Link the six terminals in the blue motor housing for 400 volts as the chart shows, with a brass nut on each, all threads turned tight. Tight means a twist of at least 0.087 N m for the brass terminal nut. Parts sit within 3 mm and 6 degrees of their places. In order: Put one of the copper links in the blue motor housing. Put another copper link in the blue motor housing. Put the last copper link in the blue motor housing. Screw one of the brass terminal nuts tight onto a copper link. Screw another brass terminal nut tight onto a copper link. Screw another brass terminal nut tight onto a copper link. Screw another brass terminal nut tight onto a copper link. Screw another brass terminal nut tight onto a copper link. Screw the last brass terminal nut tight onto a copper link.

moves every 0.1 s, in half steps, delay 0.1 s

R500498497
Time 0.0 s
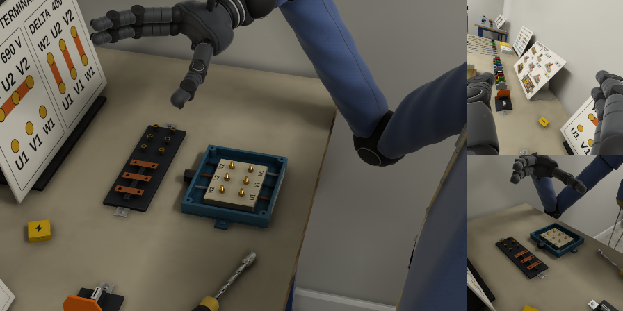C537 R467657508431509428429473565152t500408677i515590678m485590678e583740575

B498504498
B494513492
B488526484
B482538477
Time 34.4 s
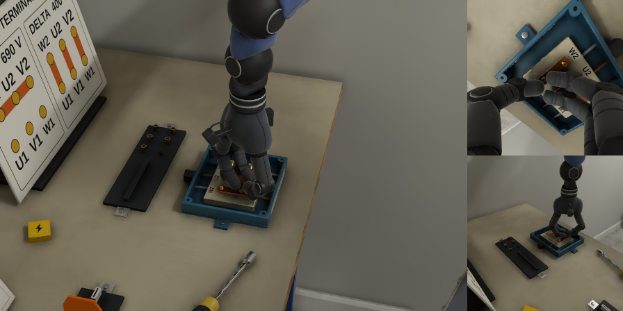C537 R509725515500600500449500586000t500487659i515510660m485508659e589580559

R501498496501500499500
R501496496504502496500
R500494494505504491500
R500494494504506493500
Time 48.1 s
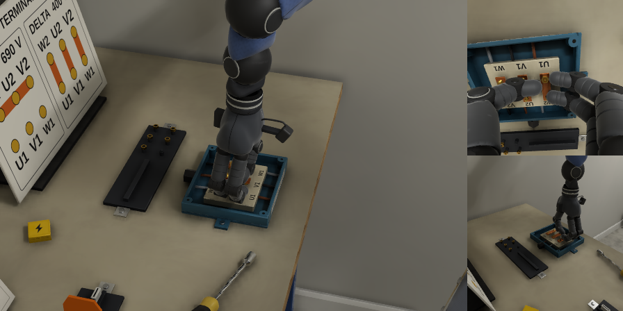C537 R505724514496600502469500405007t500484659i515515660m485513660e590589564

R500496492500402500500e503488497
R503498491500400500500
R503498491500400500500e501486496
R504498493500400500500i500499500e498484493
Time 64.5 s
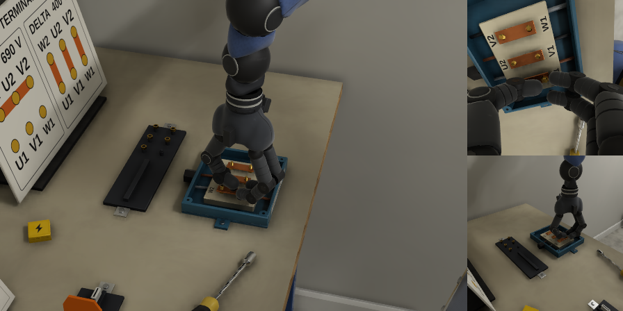C537 R506724512498600496588500452007t500485659i515514660m485514660e590585562

R507498496500402500500e491484492
R506498497500400500500e488482489
R507496498500402500500
R506496500500400500500e488480486
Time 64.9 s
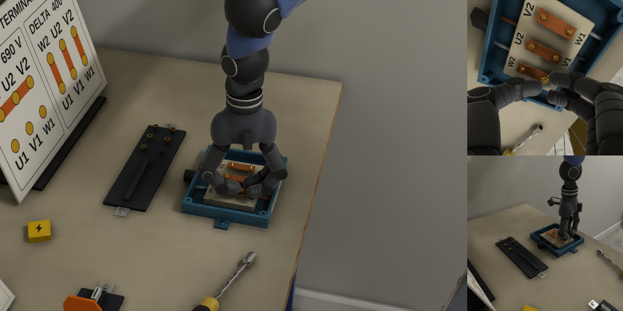C537 R508724512501600496598500522007t500485659i515514660m485514660e588581560

R507498501500400500500
R504498501500402500500e485476483
R503496503499400499500
R503498503499402499500
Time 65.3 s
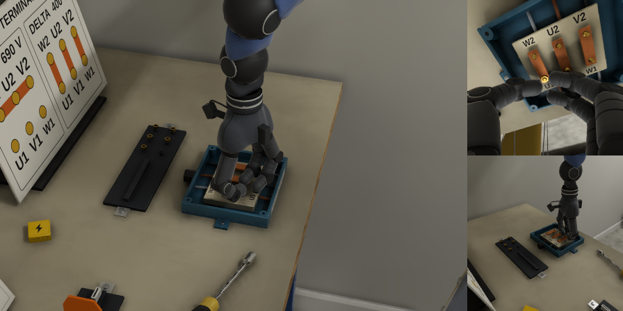C537 R509724512503600498559500581007t500485659i515514660m485514660e585576556

R503502503500402500500e484482485
R502502504500406500500e489496495
R499502501500420500500e505536521
R501504501500444500500e517560535
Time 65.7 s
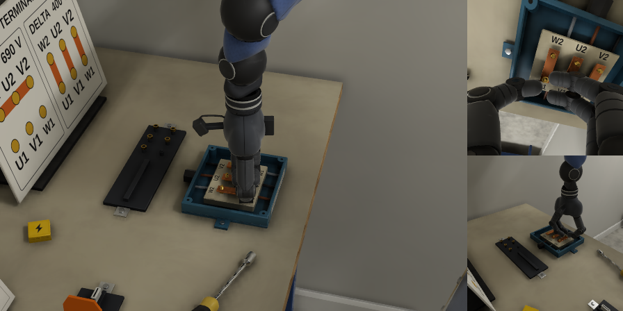C537 R509725513504600500494500600007t500485659i515514660m485514660e582572553

R501502501500472500500
hold
hold
hold
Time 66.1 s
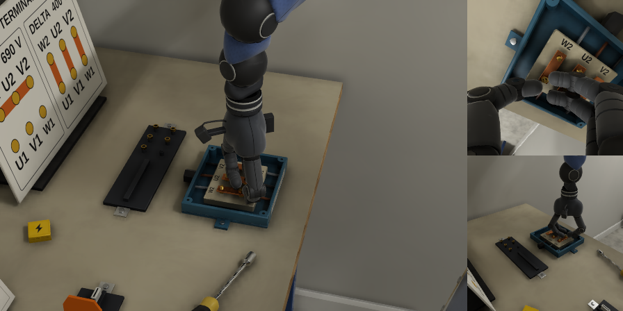C537 R509726514504600501476500597006t500485659i515514660m485513660e584579557

hold
R500498497500502500500t500505500i500495500m500495500e506518511
R500498497500504500500e508530515
R500498497500508500500t500505500i500495500m500495500e509532517
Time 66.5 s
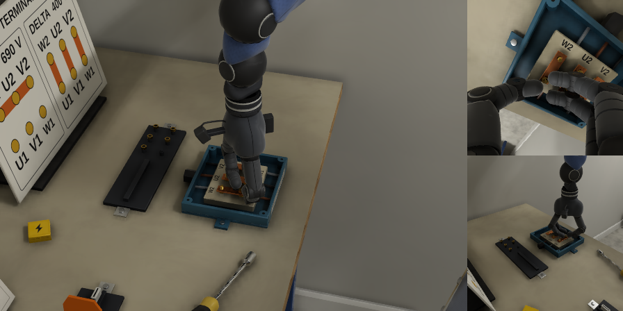C537 R509725514504600501477500597003t500487659i515512661m485512660e584580558

R500498497500512500500t500502498i500497498m500499499e509530514
R500500494501530501500t500508494i500493496m500496497
R500500494501552501500t500513490i500488493m500492495
R498498493501576499500t500515489i500487492m500491494
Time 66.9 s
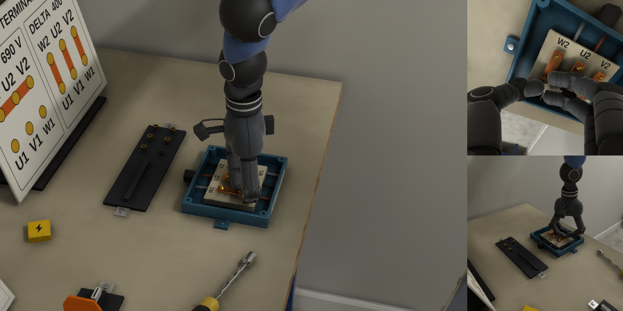C537 R509725513504600501492500600000t500488659i515512661m485507658e586585560

R498498493501594499500t500516489i500485492m500492496
R497498492500602500500e510528512
R496498493501600501500e515522514
R497500494500600500500t500517488i500484491m500496498e516528515
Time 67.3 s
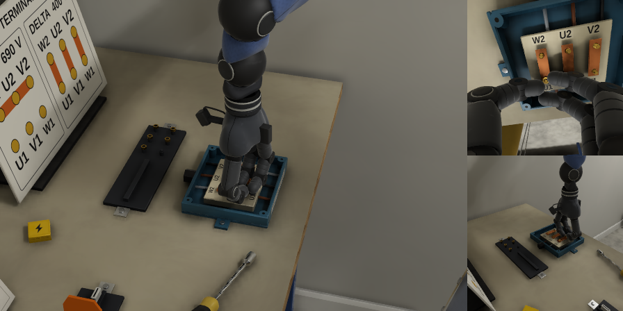C537 R509725512504600498555499583000t500488659i515513661m485501656e588589563

R496500496499600501500
R496500496499602501500e522528515
R497500497500600500500
R497500497500602500500
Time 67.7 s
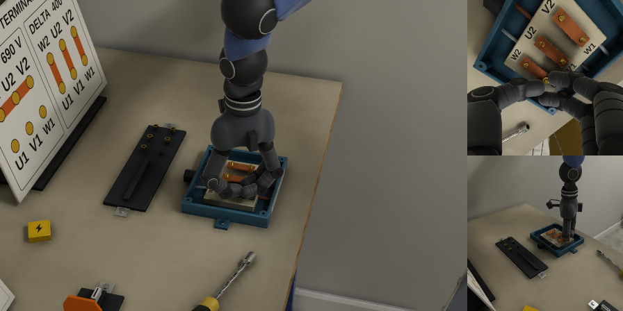C537 R507725511501600496596500526000t500489659i515513661m485501656e590594565

R496500499500600500500e510526510
R496500499500602500500
R497500500501600501500e507522507
R497500500501598501500e510514507
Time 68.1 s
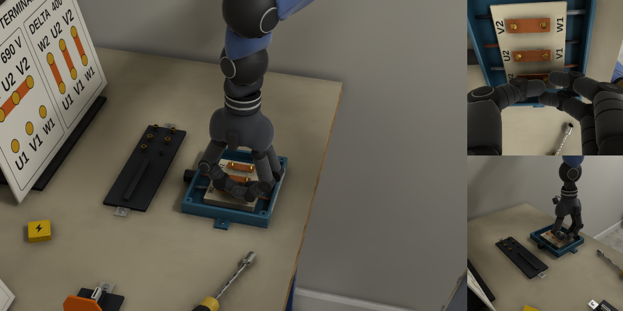C537 R506725512498600496590500457000t500489659i515513661m485501656e592598567

R499500501500594500500e503500500
R499500501500596500500
R500500500500598500500e504510504
R500500500500600500500
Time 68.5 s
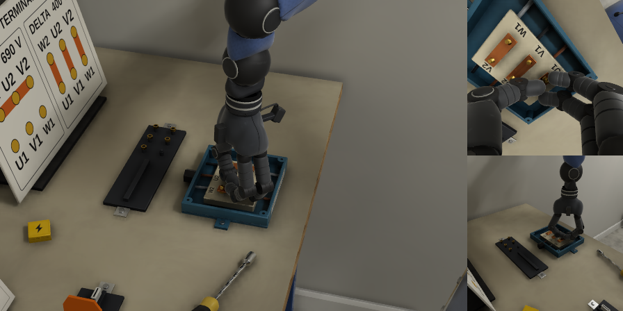C537 R505725513496600499541500409000t500489659i515513661m485501656e593599567

R501500501500598500500
R501500501500600500500e496518502
R503500500501602499500
R503500500503600500500e493512502
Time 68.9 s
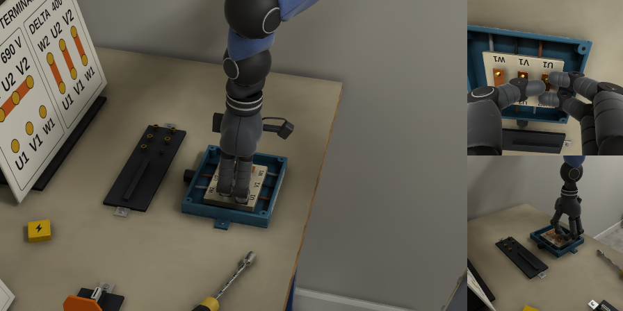C537 R505725514496600501471500404000t500489659i515513661m485501656e593601568

R504500498501598501500
R504500498501600501500e497514503
R506500497500600500500
R504500496500600500500e496512502
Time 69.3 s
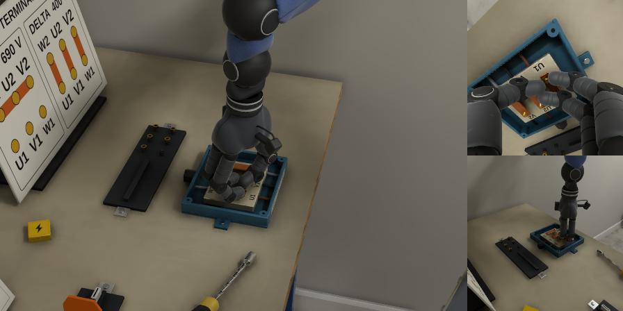C537 R506725515497600504415500447000t500489660i515513661m485501656e592604568

R504500496500596500500e491506497
R503500494501584501500e487466488
R503500494501572501500e487456485
R500500494501554499500
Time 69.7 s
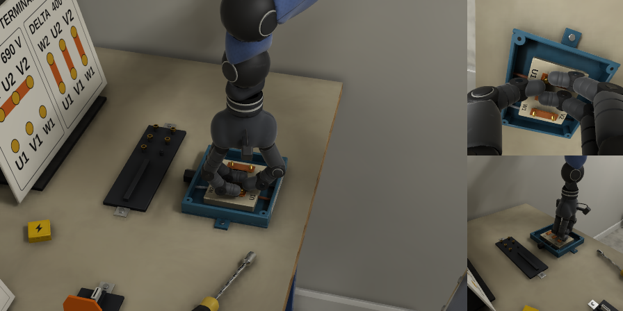C537 R508725515500600505400499507000t500489660i515513661m485501656e591602567

R498500496500538500500
R498500496500520500500
hold
hold
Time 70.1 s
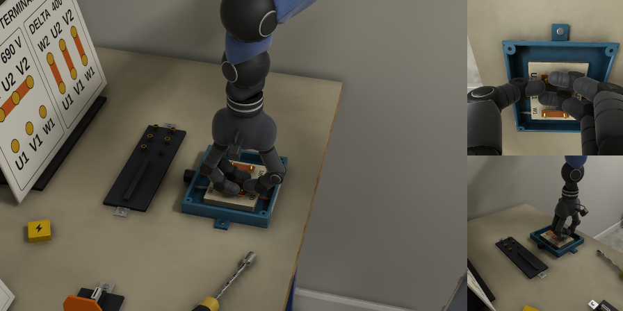C537 R508725515501600504405500530000t500488660i515513661m485501656e590599566

R497498497496502502500t500512492i500487494m500497498
R494496500493498502500t500504498i500496499m500499500
R488488507494476500500t500499500i500501500m500501500
R477482519497452500500t500498500i500503500m500502500e503486497
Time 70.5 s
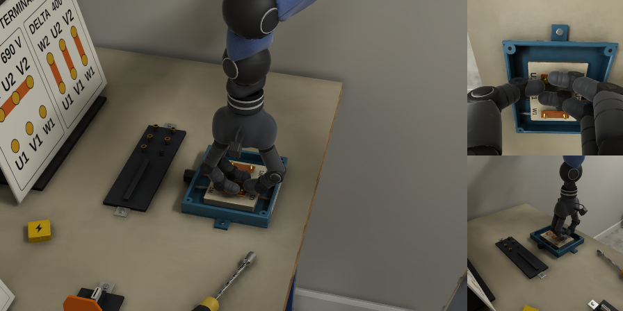C537 R508725515500600501404500528000t500488660i515512662m485501656e592600567

R464478529500430500500t500497499i500505500m500504500e496478493
R459480538500418500500t500495498i500508499m500511501e490478490
R459486541500414500500i500504499m500512503e480468484
R456488547500414500500i500501499m500511503e478464482
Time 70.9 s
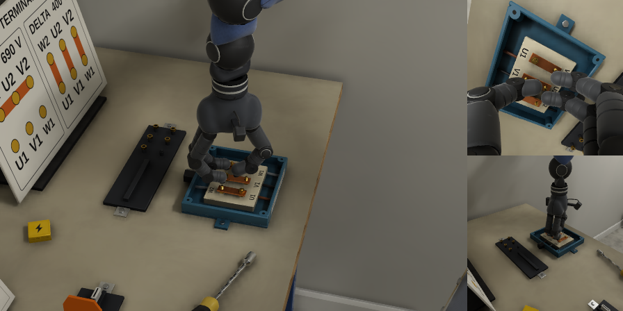C537 R500722522500600500403500477007t500483659i515518661m485508657e591596566

R452488548500412500500e474472484
R451492550500414500500i500498500e473482485
R449492548501412501500m500502501e471482484
R452496548501412501500t500501500i500499500e467486483
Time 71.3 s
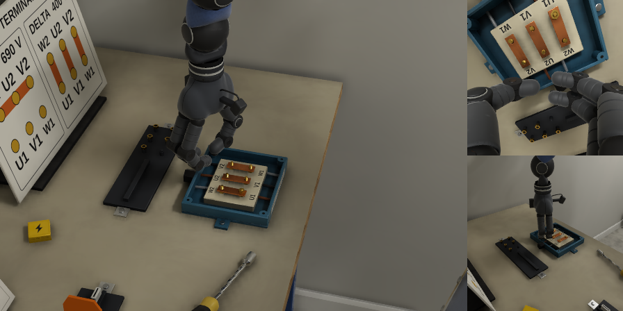C537 R490721533500600500434500425013t500481659i515518660m485516659e586589562

R451494550501414501500e465486481
R451496550500414500500e461488480
R452500548500412500500e458488477
R455502545501412501500e457488476
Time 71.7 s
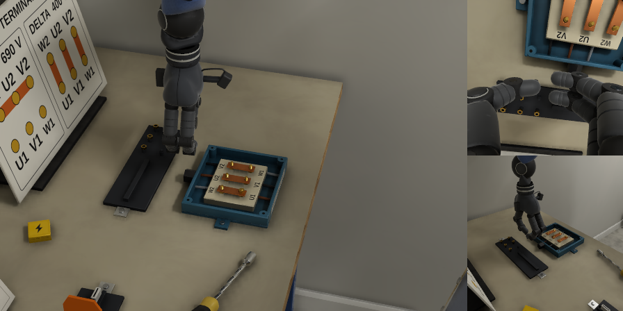C537 R480720544501600499492500400013t500482659i515517660m485517660e578585558

R457504542501412501500e457490476
R463506537501412501500e460490476
R473508529501416501500e464494480
R485506516501438501500e483508495
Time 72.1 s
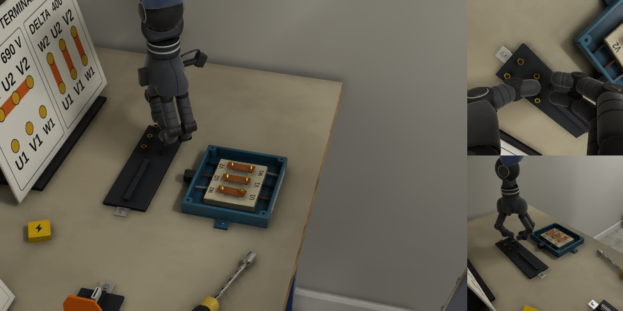C537 R472722553500600500553500415013t500482659i515517660m485517660e569582552

R494502503501462501500e499524510
hold
R500498497500496500500
hold
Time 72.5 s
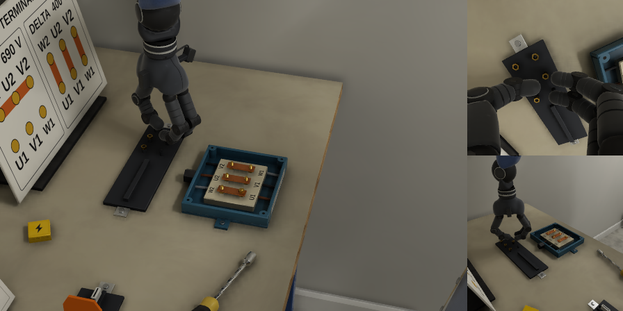C537 R470723554500600500572500430013t500482659i515517660m485517660e568584552

R500498497500500500500
R501500496
R501508496e497522509
R498514496e499532513
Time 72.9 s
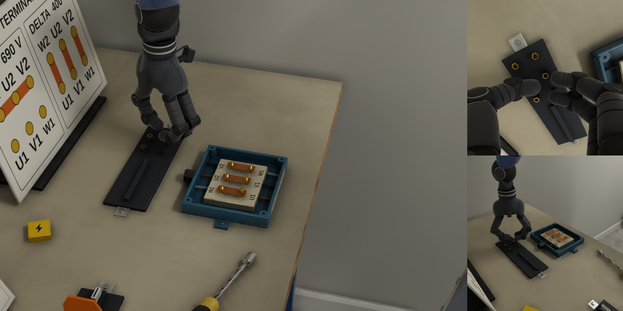C537 R470723554500600500572500430013t500482659i515517660m485517660e568584552

R499518499e499540516
R500516497e500538514
R501512496e502532513
R500504497e502526510
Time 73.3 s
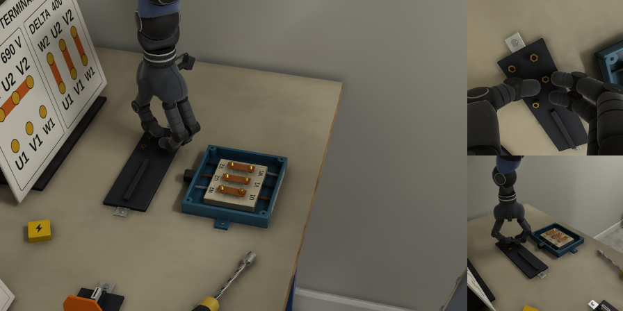C537 R470728554500600500572500430013t500482659i515517660m485517660e568590555

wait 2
Rm500501501
hold
Rt500505500i500494500m500496501
hold
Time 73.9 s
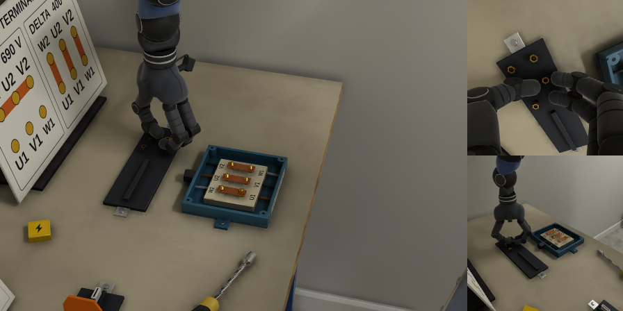C537 R470728554500600500572500430012t500482659i515517660m485516660e569593556

Rt500505500m500495501
Rt500504500i500494500m500495500
Rt500501500i500498500m500495500
Rt500500499i500498499m500499499
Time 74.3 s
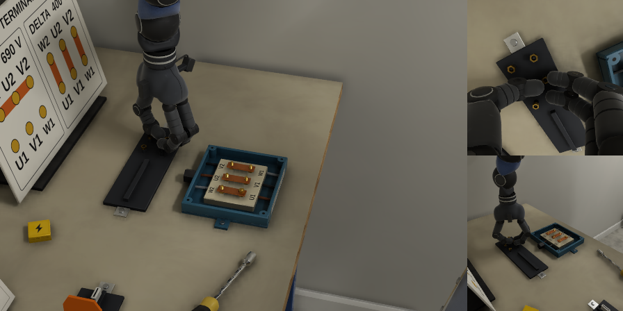C537 R470728554500600500572500430002t500487659i515512661m485511660e569593556

Rt500502498i500497498m500499499
Rt500502497i500497497
R500496497t500504498i500496498m500498499
R500492497e500514506
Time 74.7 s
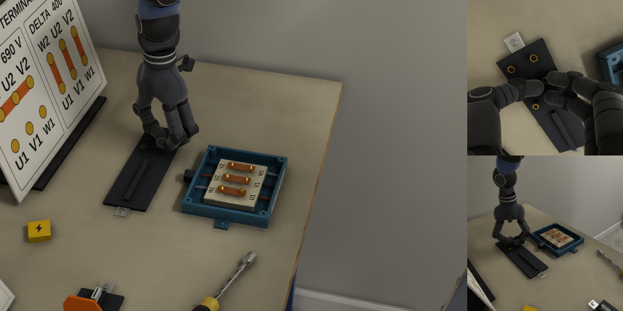C537 R470728554500600500572500430001t500487658i515512661m485509660e569593556

R503486494500494500500e509520511
R511474491500474500500e517508511
R522466482500446500500
R541460468500416500500
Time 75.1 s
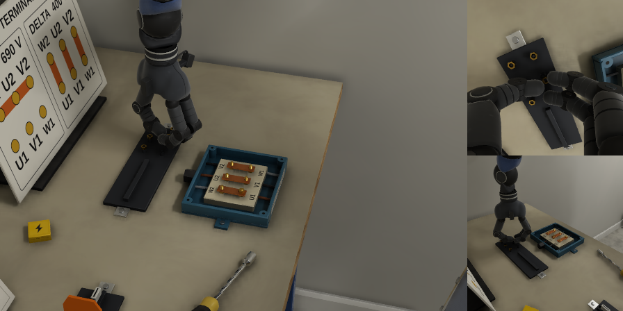C537 R471725553500600500580500440000t500487659i515512661m485508659e571594558

R557466454500396500500
R566472450500388500500e539442493
R572480447499386499500e538444492
R575486444499384499500e537454493
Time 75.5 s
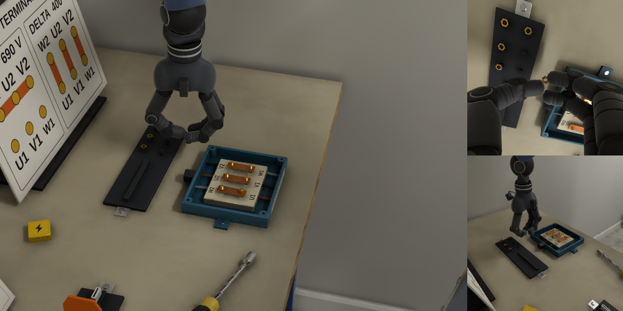C537 R483719544499600501600501510000t500487659i515512661m485508659e579583557

R573492445499386499500e535462495
R573496445499386499500e532462492
R573498445499384499500e528466491
R568502448499386499500e528470493
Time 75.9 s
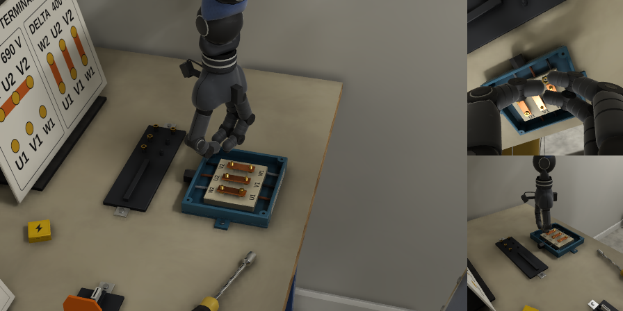C537 R499718533499600501560500580000t500487659i515512661m485508659e587572555

R561504453499392499500e524482498
R550508462499398499500e530528523
R536510471499408499500t500502499i500495497e540572548
R521510484499434499500e533578547
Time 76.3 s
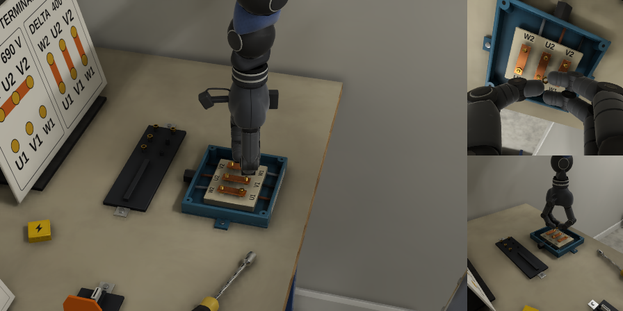C537 R510719524499600501488499599000t500487659i515512661m485508659e593569556

R510504493499460499500e515546525
R500498494501482499500e500518508
hold
R498498496500500500500
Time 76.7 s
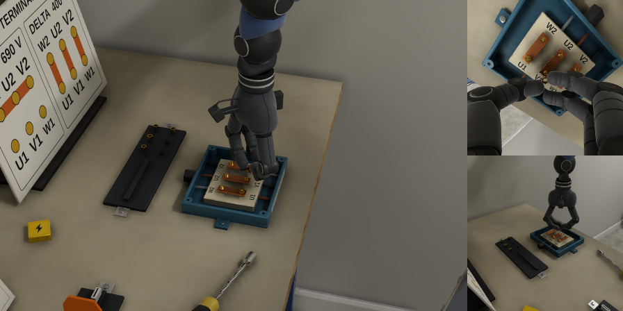C537 R512721523500600501462499593000t500487659i515512661m485508659e597579561

hold
hold
R497504497500494500500
R493508496500488500500
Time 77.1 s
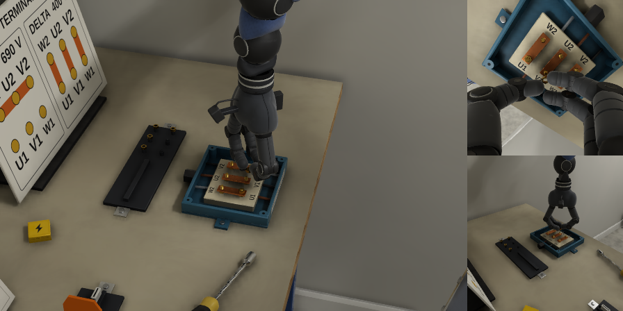C537 R512721523500600500462500593000t500487659i515512661m485508659e598579562

R493510496500488500500
R496506496500492500500
hold
hold
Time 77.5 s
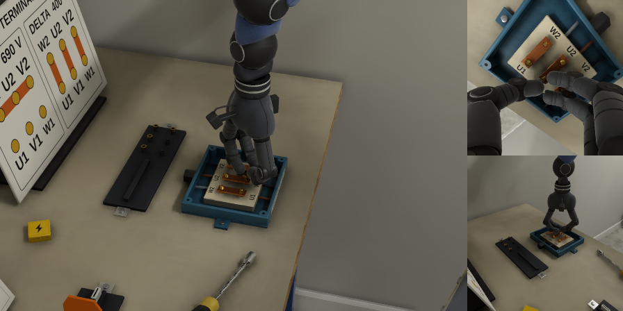C537 R511723523500600500455500589000t500487659i515512661m485508659e596581562

hold
hold
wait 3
R500500497
R498502496
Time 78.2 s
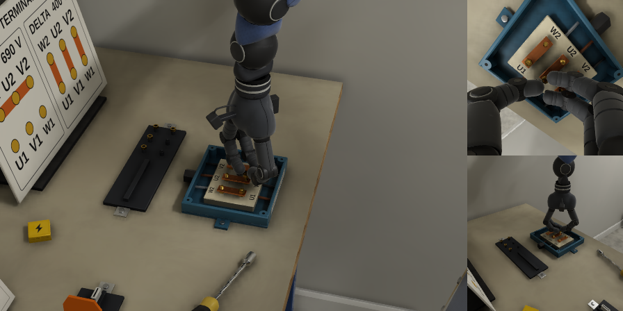C537 R511723523500600500455500589000t500487659i515512661m485508659e595581562

R500504497
R500504497
R500504497
R500504497
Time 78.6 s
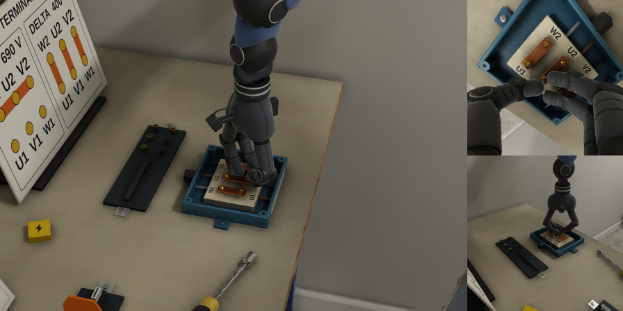C537 R511724523500600500455500589000t500487659i515512661m485508659e595581562

hold
Rt500503498
hold
hold
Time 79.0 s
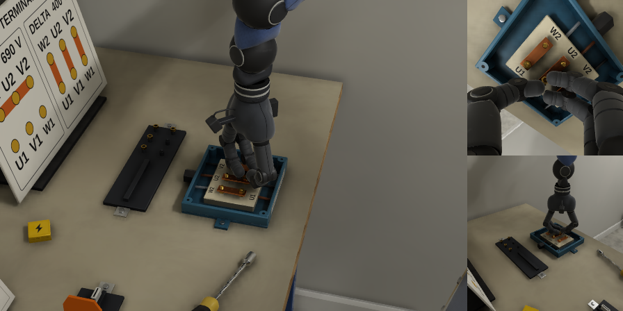C537 R511725523500600500455500590000t500488658i515511660m485508659e595582562

R503498497
R503496497
hold
R504496498t500501500i500495498
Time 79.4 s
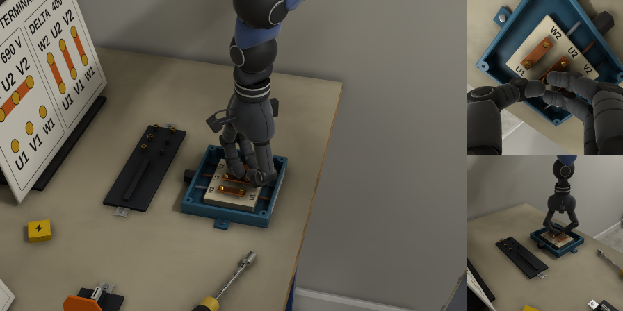C537 R511725523500600500455500589000t500489657i515511661m485508659e595582562

Re501496499
R503496497
hold
hold
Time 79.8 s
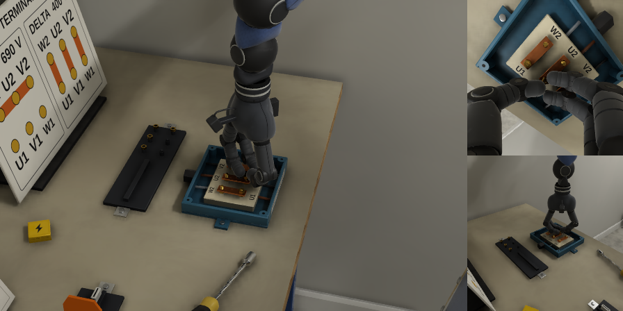C537 R511725523500600500455500590000t500489658i515512661m485508659e595581561

Ri500496498
Rt500501500i500499499
Rt500499500i500501500m500501500
Rt500497500i500502500m500503500
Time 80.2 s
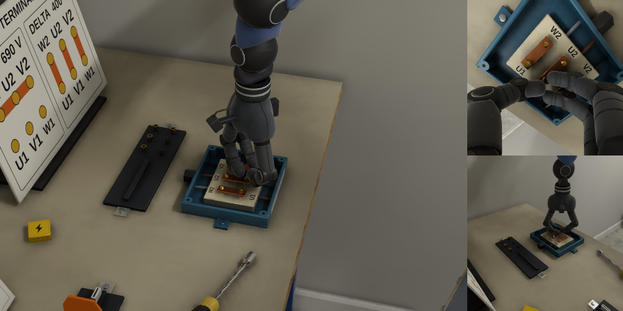C537 R511725523500600500455500590000t500489658i515512661m485508659e595581562

Rt500496500i500503500m500504500
hold
hold
Ri500500499m500502500
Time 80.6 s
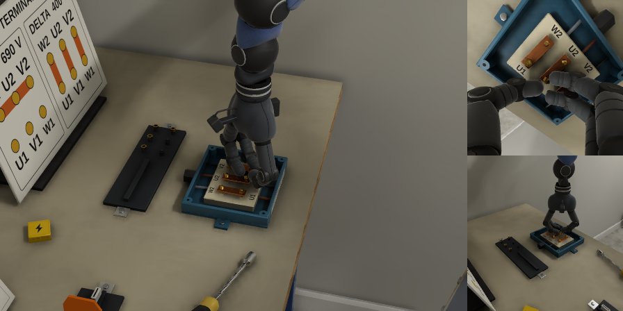C537 R511725523500600500455500589005t500486658i515515661m485511659e595581562

Rm500502501
Rt500499501
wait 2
R499496499504496496500
R497496497505492491500m500501500
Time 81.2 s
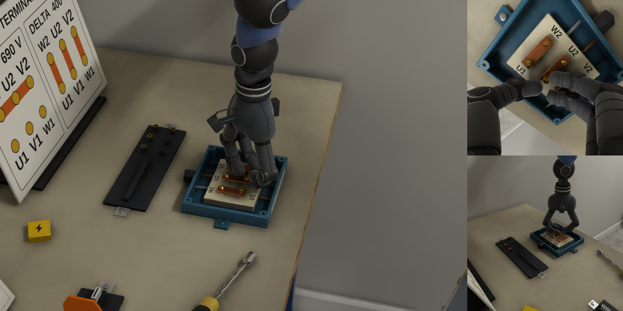C537 R511725523500600500455500589007t500485659i515515660m485513660e595581561

hold
hold
hold
Ri500499500
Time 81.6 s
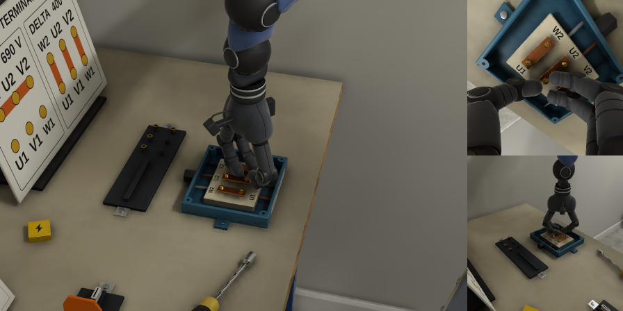C537 R511725523504600502452500588007t500485659i515515660m485514660e590579560

R499496499500498500500
R499498499500500500500t500505500i500495500m500495500
R500498497500502500500i500495500
R503498497500506500500t500505500i500495500
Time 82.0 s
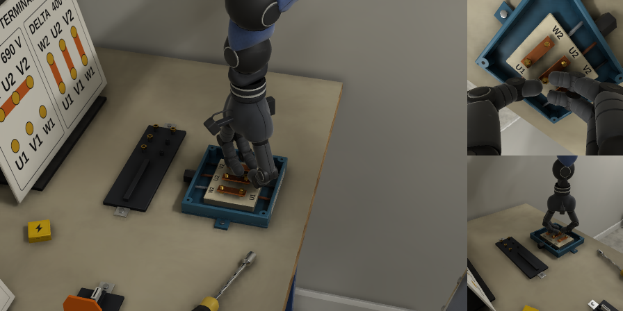C537 R511725523504600502452500588005t500486659i515513660m485513660e590579560

R500496497500508500500t500500499i500499499m500499500
R500498497500522500500t500505496i500495496m500497498
R501498496501546499500t500503497i500496497m500499499
R501496493503572500500i500497499
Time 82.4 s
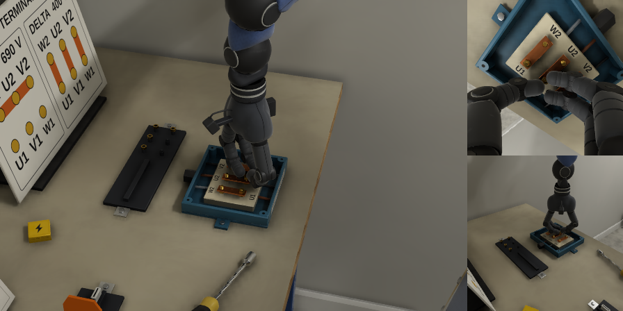C537 R511725523504600501459500591000t500488659i515511661m485509660e591580560

R500496492501590501500i500497499e510522512
R500496492501600501500
R500496492500600500500
R498496490500600500500e516528515
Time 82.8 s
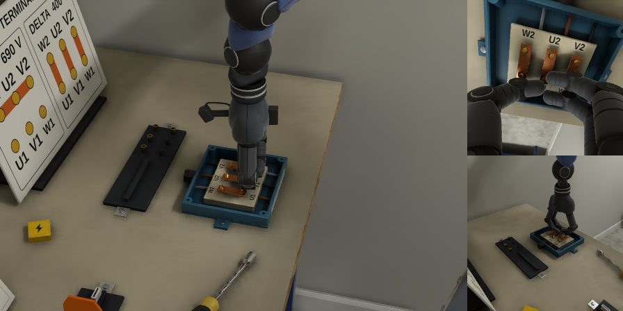C537 R511725522504600500518500598000t500488659i515510660m485508659e592584562

R497496492500602500500e517526514
R496496493500602500500e516526512
R496496493500602500500e517528514
R494496495501602501500e517526514
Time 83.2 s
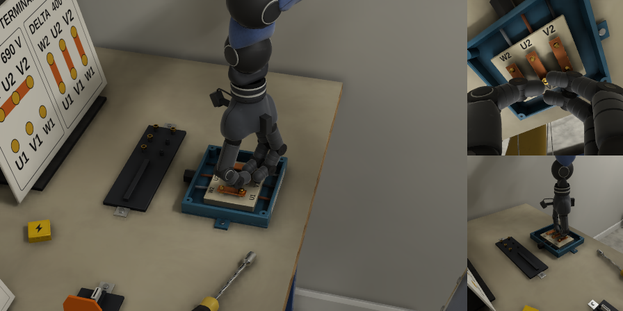C537 R510725521503600496579500561000t500488659i515510660m485508659e595589565

R494496495503602500500e513526512
R493496496501600499500e513524512
R494496497500600500500e514524511
R494496497500598500500
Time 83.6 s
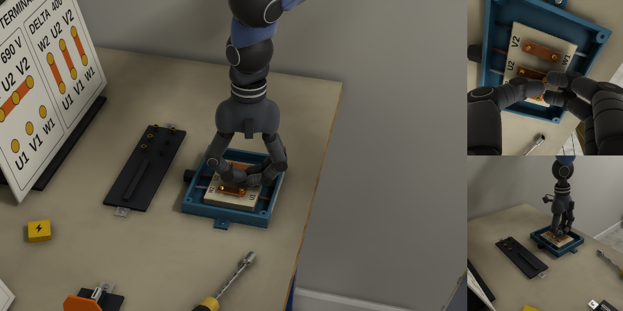C537 R509725520500600496600500493000t500488659i515510660m485508659e598594567

R494496500500598500500
R494496500501596501500e506518505
R496496502503598500500
R496496502501598499500
